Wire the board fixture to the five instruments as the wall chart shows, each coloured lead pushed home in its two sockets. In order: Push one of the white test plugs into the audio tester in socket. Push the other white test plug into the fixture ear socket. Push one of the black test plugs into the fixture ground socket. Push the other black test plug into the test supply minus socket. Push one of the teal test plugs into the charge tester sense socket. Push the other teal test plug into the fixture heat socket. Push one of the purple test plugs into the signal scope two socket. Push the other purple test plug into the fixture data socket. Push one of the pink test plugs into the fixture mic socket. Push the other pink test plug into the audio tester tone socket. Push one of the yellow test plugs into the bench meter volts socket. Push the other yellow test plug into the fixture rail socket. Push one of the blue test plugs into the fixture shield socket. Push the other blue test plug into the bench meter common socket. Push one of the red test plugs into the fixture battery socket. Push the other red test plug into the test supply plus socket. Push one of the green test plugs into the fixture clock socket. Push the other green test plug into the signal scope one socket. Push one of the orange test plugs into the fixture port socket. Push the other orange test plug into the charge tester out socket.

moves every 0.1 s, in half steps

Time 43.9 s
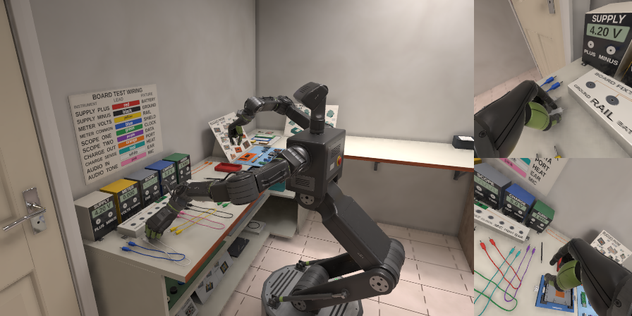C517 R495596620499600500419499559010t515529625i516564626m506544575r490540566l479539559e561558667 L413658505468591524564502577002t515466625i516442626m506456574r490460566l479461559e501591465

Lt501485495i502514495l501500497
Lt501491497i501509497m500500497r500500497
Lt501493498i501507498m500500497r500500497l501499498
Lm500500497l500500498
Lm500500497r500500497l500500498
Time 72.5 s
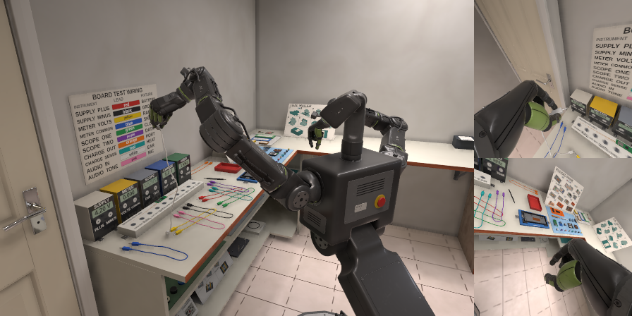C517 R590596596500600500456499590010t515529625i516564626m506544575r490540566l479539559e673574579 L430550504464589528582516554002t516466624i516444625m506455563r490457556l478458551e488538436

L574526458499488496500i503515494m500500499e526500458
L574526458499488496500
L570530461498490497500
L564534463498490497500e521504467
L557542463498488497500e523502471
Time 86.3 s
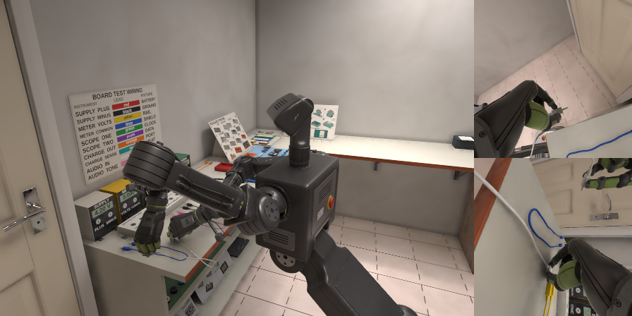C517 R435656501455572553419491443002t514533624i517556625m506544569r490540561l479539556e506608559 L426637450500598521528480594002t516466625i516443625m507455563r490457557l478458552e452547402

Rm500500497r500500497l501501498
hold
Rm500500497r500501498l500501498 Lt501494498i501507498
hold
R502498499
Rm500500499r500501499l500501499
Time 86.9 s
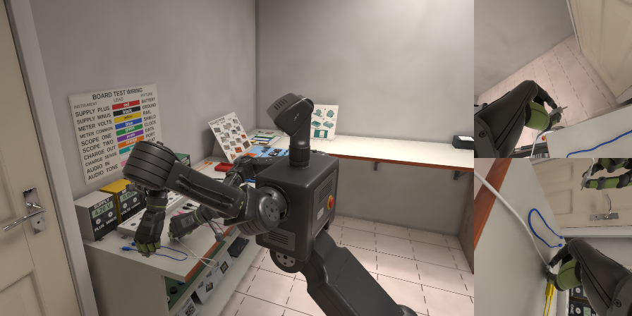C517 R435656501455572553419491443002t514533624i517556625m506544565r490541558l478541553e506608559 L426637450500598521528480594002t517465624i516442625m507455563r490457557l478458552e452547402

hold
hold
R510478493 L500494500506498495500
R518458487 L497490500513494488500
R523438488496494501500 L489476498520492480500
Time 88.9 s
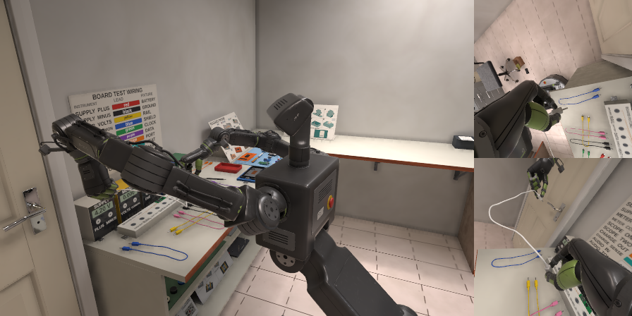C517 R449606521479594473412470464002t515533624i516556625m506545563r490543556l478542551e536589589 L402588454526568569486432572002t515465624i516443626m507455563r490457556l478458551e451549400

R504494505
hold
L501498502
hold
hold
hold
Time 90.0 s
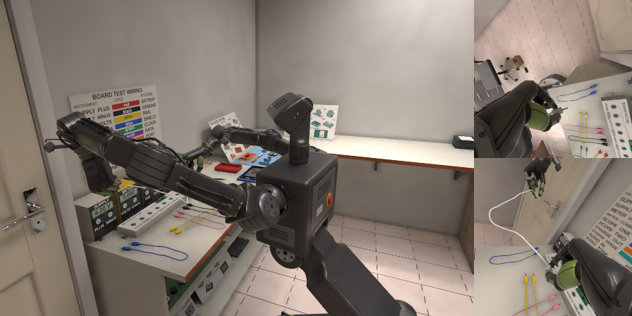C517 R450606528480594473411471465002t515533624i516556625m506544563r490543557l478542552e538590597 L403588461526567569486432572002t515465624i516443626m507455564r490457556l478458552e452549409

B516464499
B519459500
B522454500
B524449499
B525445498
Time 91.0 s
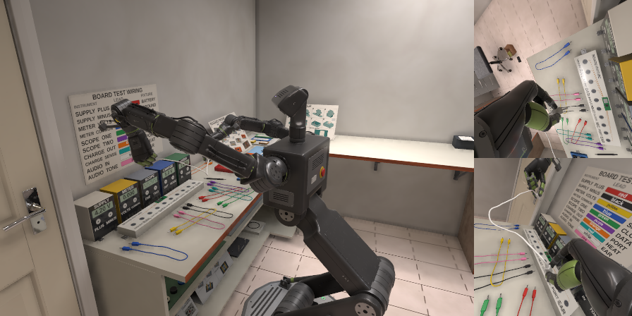C517 R461606592479594473411470466002t515533624i516556625m506544563r490543557l478542552e550589659 L414588525526567569486432572002t515465624i516443626m507455564r490457556l478458552e462549471

B530436499
B529438499
B528440499
B527442499
B525445499
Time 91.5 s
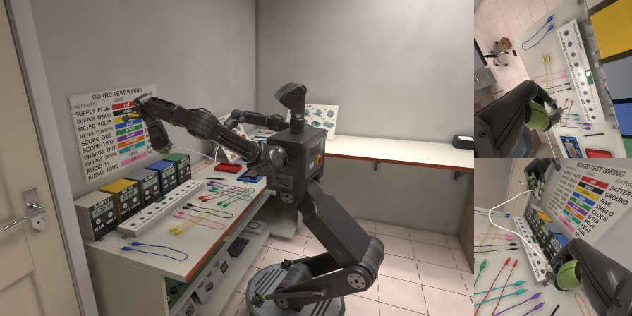C517 R468606629479594473411470466002t515533624i516556625m506544563r490543557l478542552e557589696 L420588562526567569486432572002t515465624i516443626m507455564r490457556l478458552e469549508

B523450499
B521455499
B519459499
B516465499
B514471500
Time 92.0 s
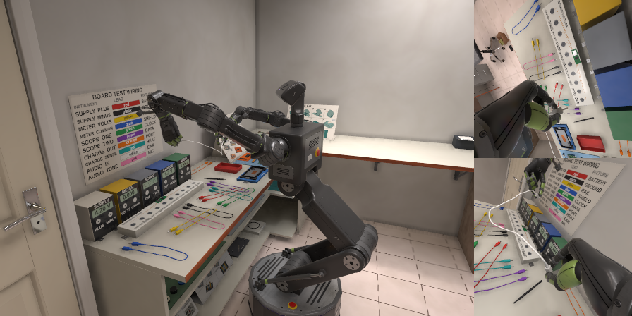C517 R474606656479594473411470466002t515533624i516556625m506544563r490543557l478542552e562589722 L426588589527567569487432572002t515465624i516443626m507455564r490457556l478458552e474549535

B511478500
B507484500
Lt502493498r500500501 B504491499
hold
hold
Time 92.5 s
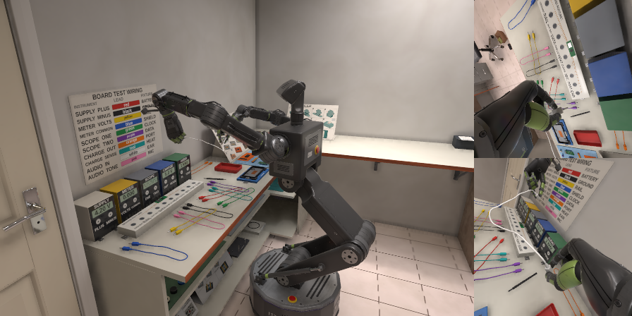C517 R475606664479594473411470466002t515533624i516556625m506544563r490543557l478542552e564589731 L427587598527567569487432572002t516465624i516443626m507455564r490457557l478458552e475549543

hold
hold
hold
hold
hold
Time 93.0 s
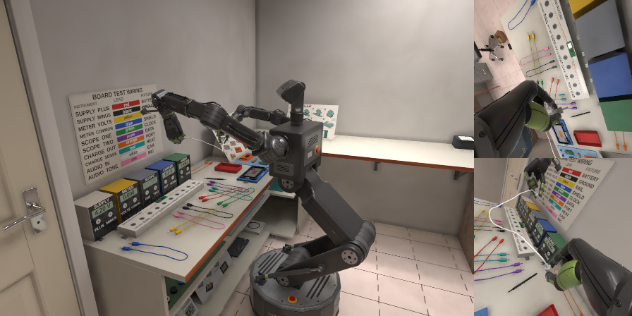C517 R475606664479594473411470466002t515533624i516556625m506544563r490543557l478542552e564589731 L427588597527567569487432572002t516465624i516443626m507455564r490457557l478458552e475549543

hold
R491504487495506496500 L506508498
R477510475487512492500 L508520497502498499500
R462520458480520490500 L510536493504496499500
R449526448475528486500 L511550492504496499500
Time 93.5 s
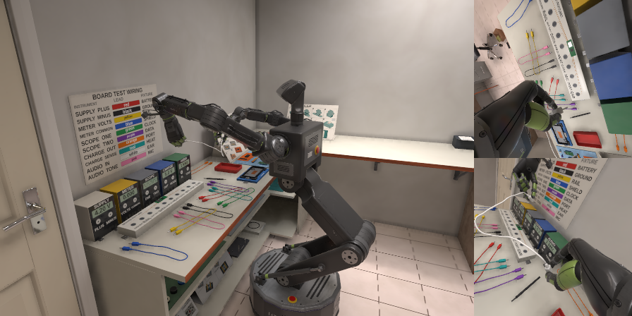C517 R470609658481592466407473477002t515533624i516556625m506544563r490543557l478542552e558591727 L428593597526566570486431571002t516465624i516443626m507455564r490457557l478458552e475551540

R445530441474530485500t500507498i502492497 L514554492504498499500
R445532441475530486500t500509498i502491497r500500499 L516556491504498499500
R449534443475532489500t500511497i501489496l500500499 L516558491504496499500
R451536447475532489500t501513496i501488495e451524454 L514558492
R455538449475532489500t502514496i502486495m500501499 L515558494503498500500
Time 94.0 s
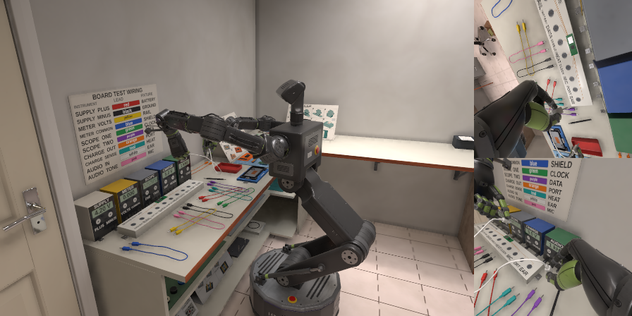C517 R454618642481584449402484511001t513534624i516556625m506544563r490543556l478542551e543596715 L431609594525563573483428567002t516465624i516443626m507455564r490457557l478458552e476559530

R457538452474532492500t503515495i503485494 L516558491
R462542456474534492500 L516558491502498503500
R467542462474534492500t503513496i502487495 L514558492502498503500
R474548467478530494500t503514495i501486494 L516564491502498503500
R478554474482524496500t504515495i502485494 L517566490502498503500
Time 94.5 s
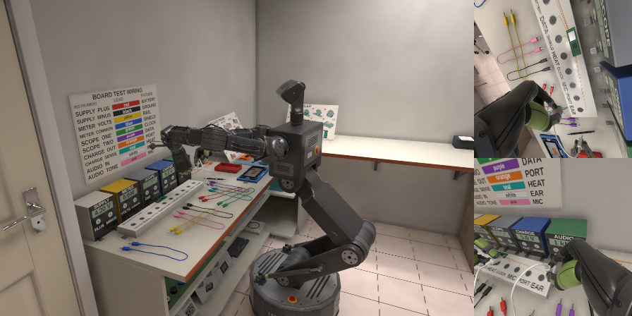C517 R443630630470572438409498542001t513534624i517555625m506545563r490543556l478542551e534609703 L435627592523561576484426565002t516465624i516443626m507455564r490457557l478458552e476568523

R487546482489514498500t503510497i501490496 L515554494
R494532492t503506498i501494498e497518485 L512536496500498503500i501508497
R500514497m500500501 L508518497
Rm500499501 Lt500493498
Rl500500501
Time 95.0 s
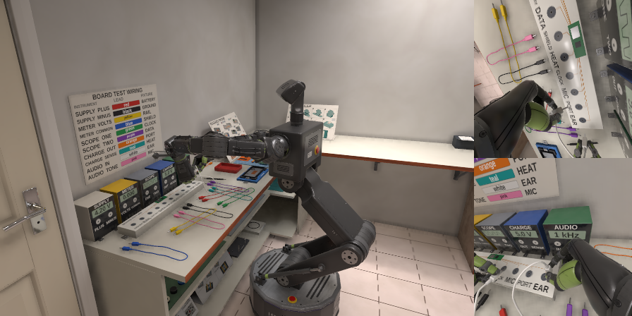C517 R440638627467570436412501547002t514533624i516556625m506545563r490543556l478542551e533614699 L437636591521561576484425564002t516466624i516443625m507455564r490457557l478458552e477572520

hold
R503498500
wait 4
R502498503
hold
hold
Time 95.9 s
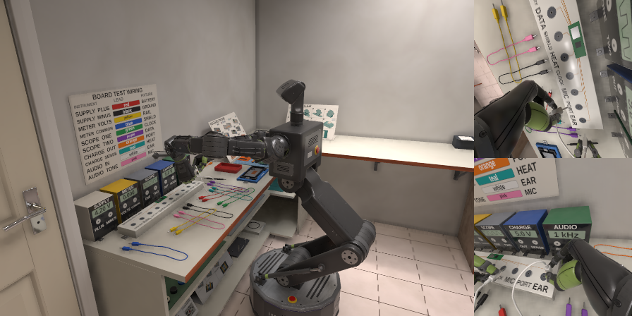C517 R440638628467570436412501547002t514533624i516556625m506544564r490543556l478542552e534615699 L437636591521561576484425565002t516465624i516443625m507455564r490457557l478458552e477572520

hold
R499502496499500498500t502508498i501493498l501500500
R496508488497500500500t502509498
R492512479494500499500i501492497e490500483
R489516475492500499500m500501499l500500499e487490482
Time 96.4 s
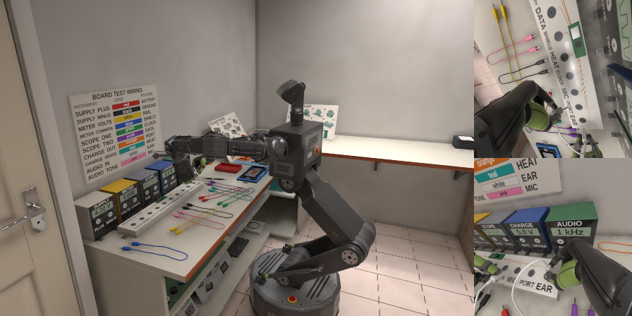C517 R438641624468568434412504547001t515534624i516556625m506545564r490543556l478542552e532615697 L437636591521561576484425565002t516465624i516443625m507455564r490457557l478458552e477572520

R493512483e488492484
R498510494
hold
hold
hold
R502498499
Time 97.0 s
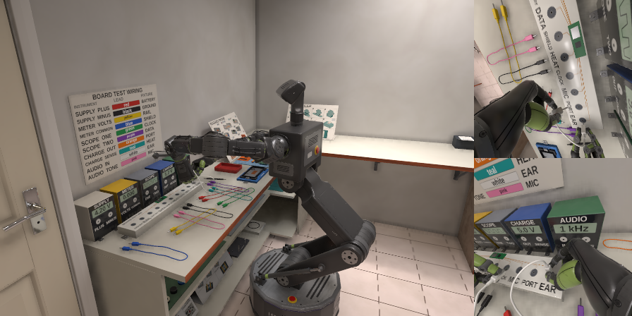C517 R437643623468567433412504547002t515534624i516556625m506545563r490543556l478542551e531615695 L437636591521561576484425565002t516465624i516443625m507455564r490457557l478458552e477572520

hold
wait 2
R503498498
hold
R503498498
R502500499
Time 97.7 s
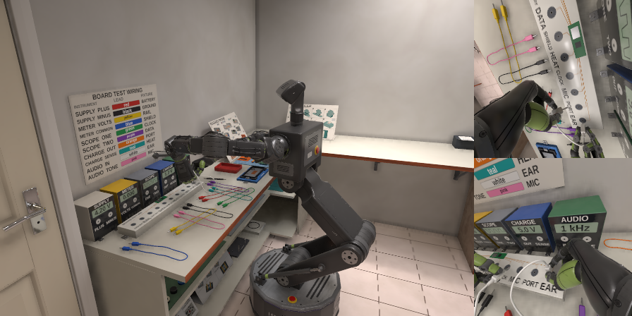C517 R437643622468567433412504547002t515534624i516556625m506545563r490543556l478542551e531615695 L437636591521561576484425565002t516465624i516443625m507455564r490457557l478458552e477572520

R503502500
R503504500
R503504500
R503504500498500501500
hold
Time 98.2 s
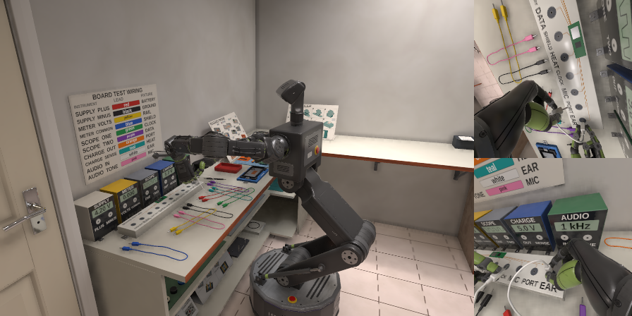C517 R437644622468567433412504547002t515534624i516556625m506545563r490543556l478542551e531616695 L437636591521561576484425565002t516466624i516443625m507455564r490457557l478458552e477572520

hold
Rt500508498
hold
hold
R502502499t501513496i502488496m500499501
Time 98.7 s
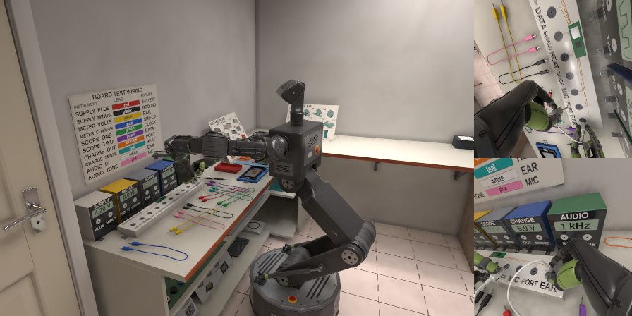C517 R437644622468566433412504547002t515534624i516556625m506545563r490543556l478542551e531616695 L437636591521561576484425565002t516466624i516443625m507455564r490457557l478458552e477572520

R503506498t502517494i503484494
R503506498t502519493i503482493
R503506498t502522491i503478490m500500499
R503506500t503526489i504474487 L501498502
R504506502t503529487i505471484
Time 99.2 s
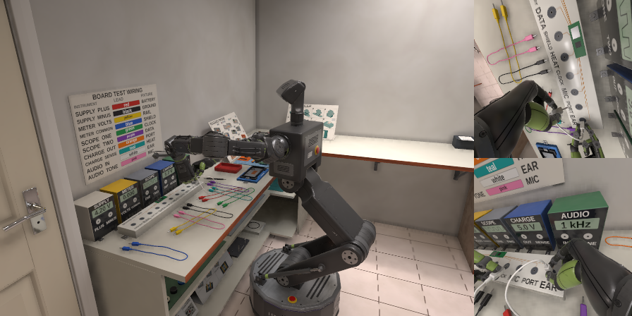C517 R438645622467566433412504547000t515535623i518556626m507545563r490543556l478542551e532617694 L437636591521561576484425565002t516466624i516443625m507455564r490457557l478458552e477572520

R504506505t504531485i505468481
R502508503t505534482i507465479
R503506500t506535482
R503506498
R505508496
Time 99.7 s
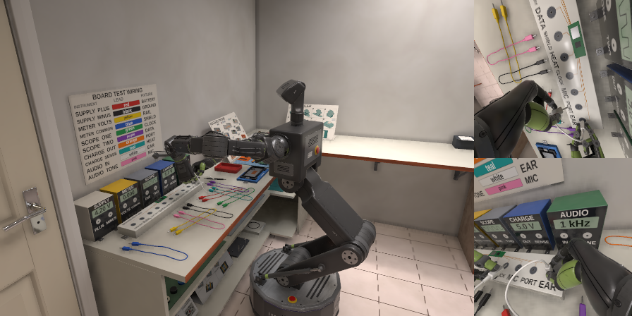C517 R438646622467566433412504547000t514536623i516555625m507545562r490543556l478542551e532617695 L437636591521561576484425565002t516466624i516443625m507455564r490457557l478458552e477572520

R505508496
R503510498
R504510499
hold
hold
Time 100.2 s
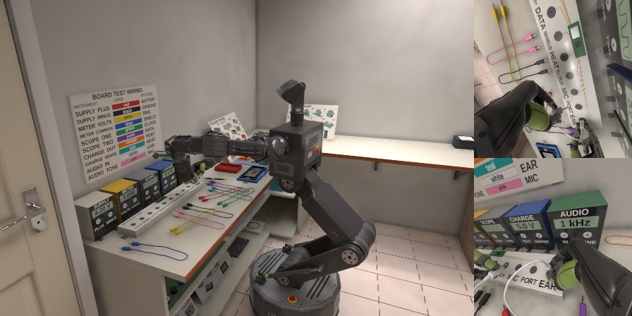C517 R438646622467566432412504547000t514536623i516555625m507545562r490543556l478542551e532618695 L437636591521561576484425565002t516466624i516443625m507455564r490457557l478458552e477572520

hold
R504512499
R503514498
R503516498
R505518496
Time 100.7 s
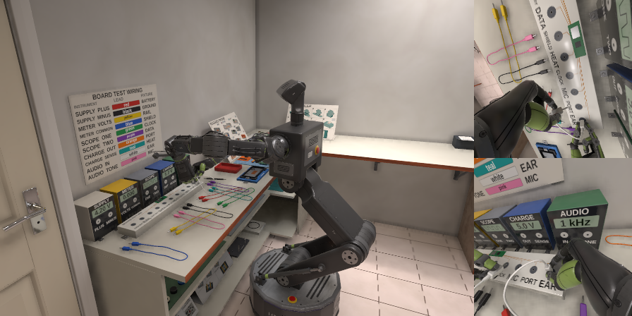C517 R438647622467566432412503547000t514536623i516555625m507545562r490543556l478542551e532618694 L437636591521561576484425565002t516466624i516443625m507455564r490457557l478458552e477572520

R504518499
R503518500
R504514499
R506512501
R506512498
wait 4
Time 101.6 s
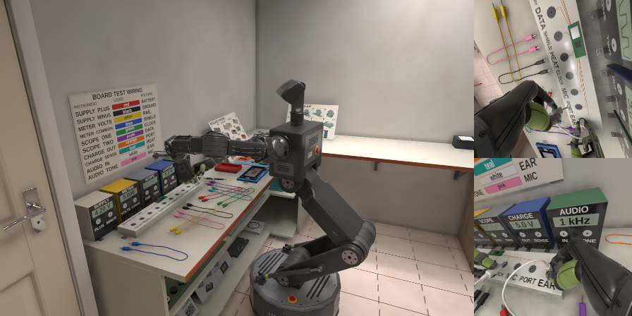C517 R438648622467566432412504547000t515536623i516555625m507545562r490543556l478542551e532619694 L437636591521561576484425565002t516466624i516443625m507455564r490457557l478458552e477572520

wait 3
R503506498t502518493i503481492
R502502499t499500500i500499500
R502500499t500498500i499502500
R499496498t499496500i496504500
R500496500t499493500i498509499m500499503r500499502l500499501
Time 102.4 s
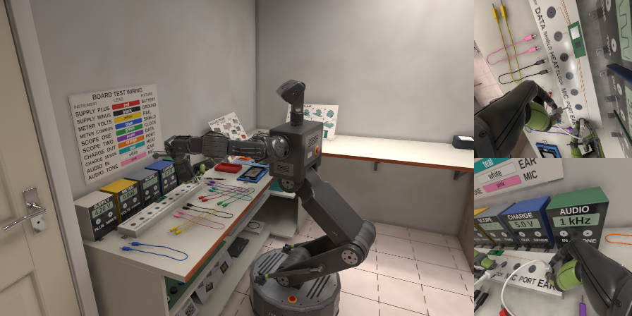C517 R437648622468567433412505547005t515532624i517559626m507545562r490543556l478542551e532619694 L437636591521561576484425565002t516466624i516443625m507455564r490457557l478458552e477572520

Rt500493500i498509499m500500504r500498504l501497503
Rt500496501i498506500m500497506r500499503l501498505
Rt501500500m500499507r500499506
Rm500500505l500500502
Rt501501500i500499500m500501504r500499505l500500502
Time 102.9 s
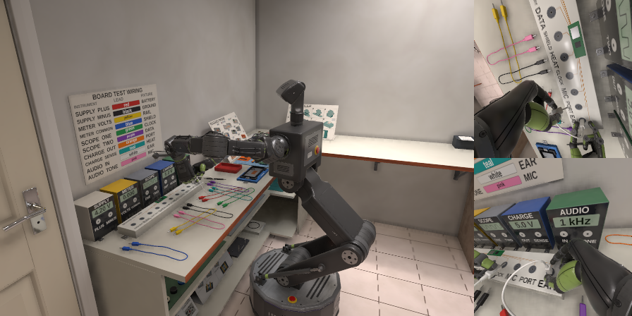C517 R437647622468566433412504547012t515528624i515566626m507543571r490541563l478539556e532618694 L437636591521561576484425565002t516466624i516443625m507455564r490457557l478458552e477572520

R504494502m500501503r500500502e496488501 L502496503
R508480511r500500502l501500502e498480511 L501492514502498503500
R512464526e504478522 L497486530502498509500
R517452550501500502500m499500501l500500502 L492478550501498514500
R520444572502498506500l500500502 L489470570501498522500e486468535
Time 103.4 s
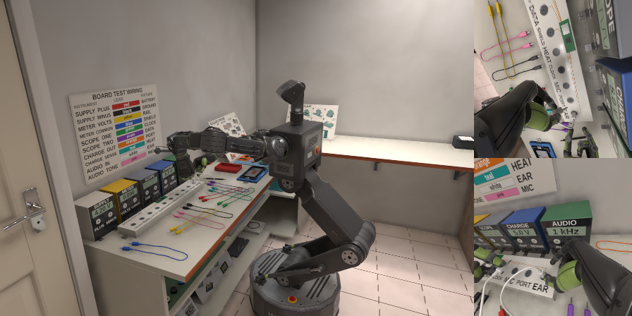C517 R440639630467567433412503547012t515528624i515566625m506543574r490541566l478539559e534614700 L434633600515562577490424564002t516465624i516443625m507455564r490457557l478458552e476568524

R521452586502496513500 L488470578498498528500
R519464593503494520500 L487476577496500532500t499493498i501508497
R517476594502492523500e560498565 L486482572496502535500t500491497i502510496r500500499
R515484591503490525500e556494556 L487494567496504538500t500489497i502512496m500500499l500500499
R513488582502490526500 L490508557496504538500t501487496i502513495
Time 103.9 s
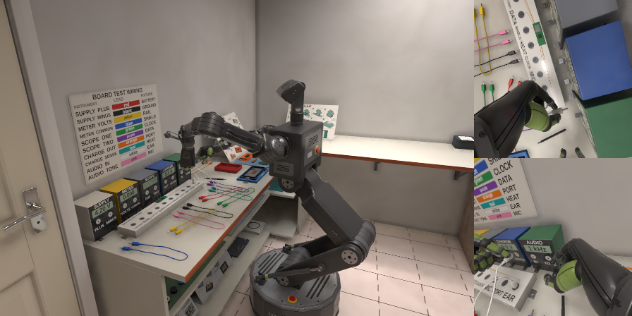C517 R444632655459561433410484540012t515528624i515566625m506543574r490541566l478539560e548611718 L429629620495567575516427566002t515466624i517444625m507455563r490457557l478458551e473556538

R512492568501490524500 L491522546495504534500t502485495i502514495
R508496538501494514500 L494528529497504520500t502484495i502515494
L498528514
R502498499 L498518501t502486496i502513495
R502498499 Lt501492497i501508497r499499499
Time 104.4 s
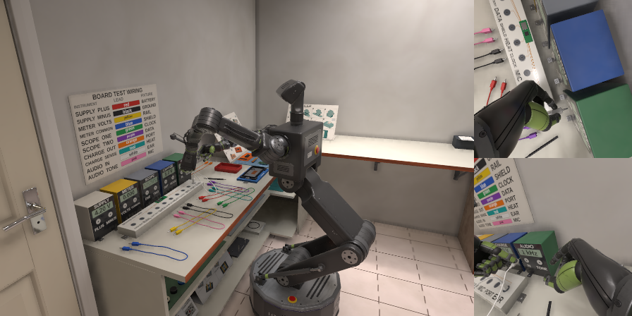C517 R445631662456558431410476537012t515528624i515566625m506543574r490541566l478539560e555612723 L427635625489567574526430567001t515465624i516444625m507455563r490457556l478458551e471553547

Lt501493498i501506498
Lm500500501r499500500
Lr500500501l501500501
Lt502493498
hold
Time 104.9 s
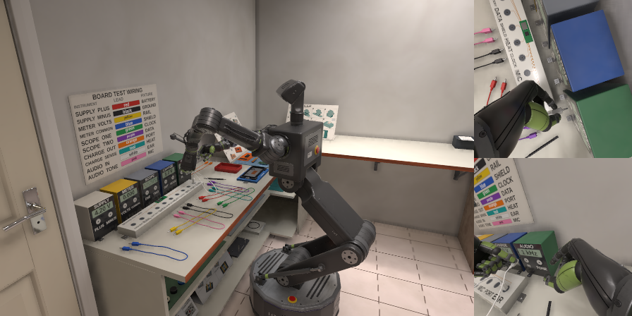C517 R445631662456558431410476537012t515528624i515566625m506543574r490541566l478539560e555612723 L427635625489567574526430567002t515466624i516443625m507455564r490457557l478458552e471553547

hold
L502504503498502501500t501491498i501508498
L501512504498504501500i501508497r500500499l500500499
L499520506501506502500m500500499
L498524507501508502500i502509497
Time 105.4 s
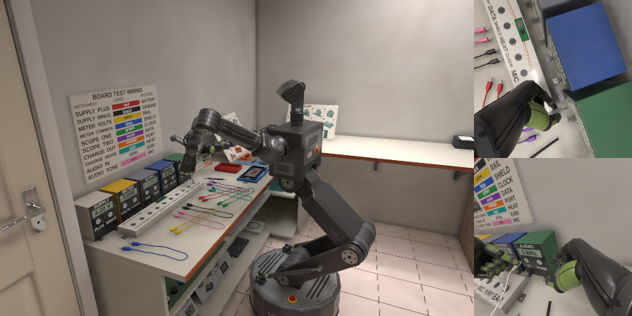C517 R445631662456558431410476537012t515528624i515566625m506543574r490541566l478539560e555612723 L427639626491567574529431566002t516466625i516443625m507455563r490457556l478458551e469554548

L498518507500506500500t500490497
L496508508
hold
Lt501488496i501511496
Lt502486495i502513495
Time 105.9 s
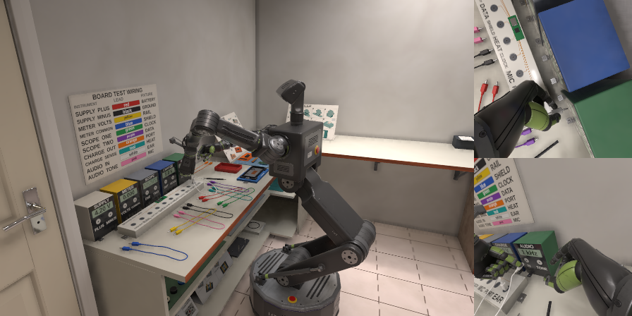C517 R445631662456558431410476537012t515528624i515566625m506543574r490541566l478539560e555612723 L426641627493567574530431566001t515465624i517443625m507455563r490457556l478458551e468556550

Lt502485495i502515495
Lt502483494i503517493
Lt502481493i502519492
Lt502483494i502517493
Lt502489496i502511496
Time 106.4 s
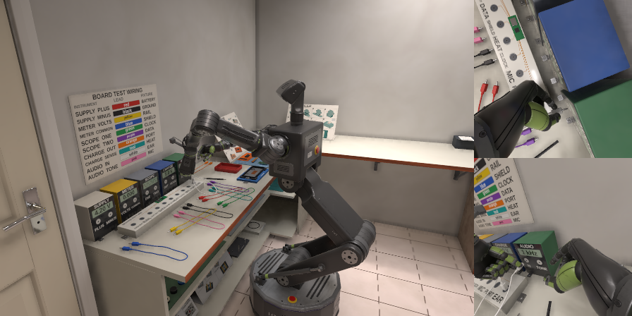C517 R445631662456558431410476537012t515528624i515566625m506543574r490541566l478539560e555612723 L426641627493567574530431566000t514465624i516443625m507455563r490457556l478458551e468556550

Lt502491497i502509497
hold
hold
L500498503
hold
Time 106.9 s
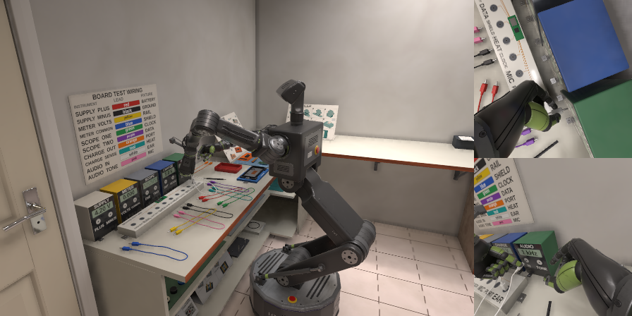C517 R445631662456558431410476537012t515528624i515566625m506543574r490541566l478539560e555612723 L426641627493567574530431566001t515465624i517443625m507455563r490457556l478458551e468556550

L497500502
L495498504
L496498505
L496498505
Lt501489497i501511496
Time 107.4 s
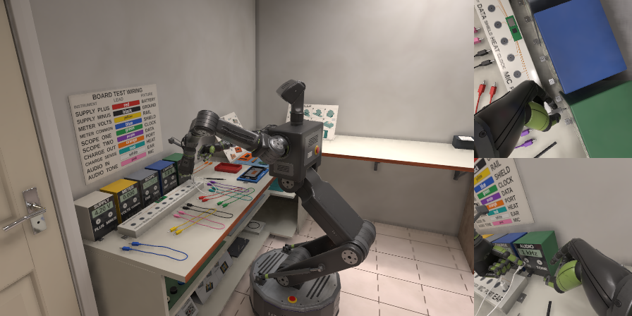C517 R445631662456558431410476537012t515528624i515566625m506543574r490541566l478539560e555612723 L424641628493567574529431566001t515465624i516443625m507455563r490457556l478458551e467557551

L500496503t501487496i501513495
Lt502485496i502514495
Lt502483495i503516494
Lt503482494i504518493
Lt503480492i504521491
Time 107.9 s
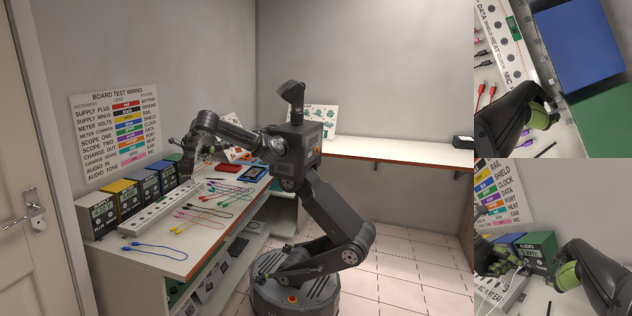C517 R445631662456558431410476537012t515528624i515566625m506543574r490541566l478539560e555612723 L424641628493567574529431566000t514463624i519443626m507455563r490457556l478458551e467557551

hold
hold
hold
L500494507t504476490i505525489
L498492511t506465482i508535480
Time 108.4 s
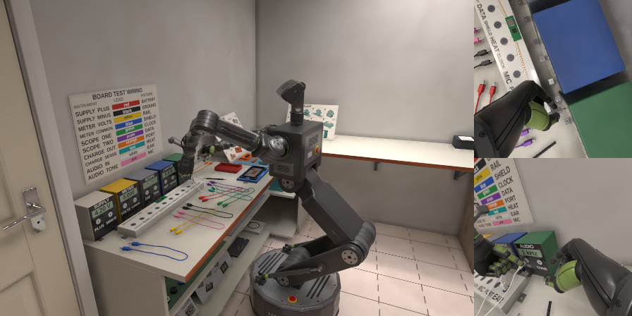C517 R445631662456558431410476537012t515528624i515566625m506543574r490541566l478539560e555612723 L424641628493567574529431566000t514463624i516443626m507455563r490457556l478458551e467556551

L498494511t506464481i508537478
L497494510t506464481
L496492508
L495492506
L495492506
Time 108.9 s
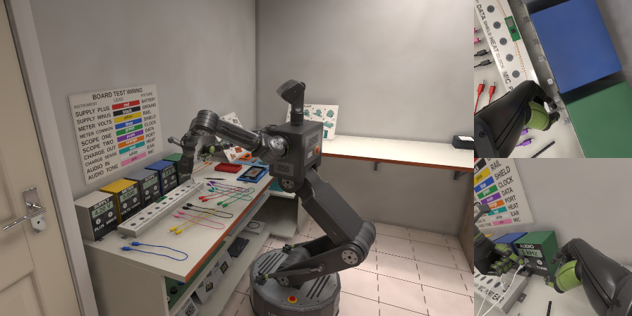C517 R445631662456558431410476537012t515528624i515566625m506543574r490541566l478539560e555612723 L424641629493568573529431566000t514462624i516442626m507455563r490457556l478458551e467556552

L496490505
hold
L497494510
L497494512
L497494512
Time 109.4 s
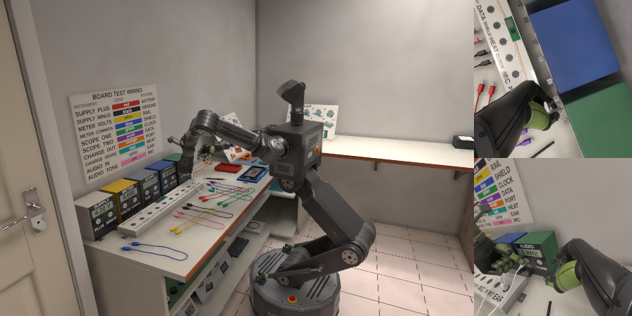C517 R445631662456558431410476537012t515528624i515566625m506543574r490541566l478539560e555612723 L423641629493568573529431567000t514462623i516442626m507455563r490457556l478458551e467556553

L497492512
L495490511504502502500
hold
hold
hold
L494494512
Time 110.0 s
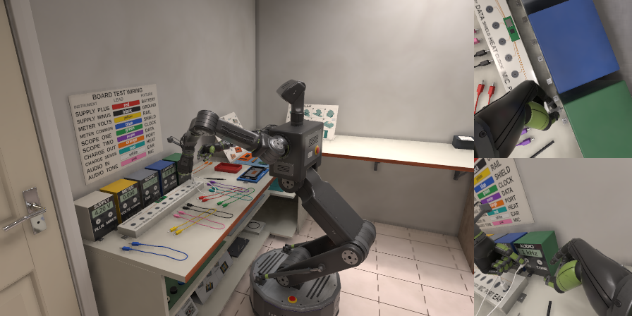C517 R445631662456558431410476537012t515528624i515566625m506543574r490541566l478539560e555612723 L423640629493567573529431566000t514461623i516441626m507455563r490457556l478458551e467557553

L492494513
L492494513
L489496513
L489494513
L488494511
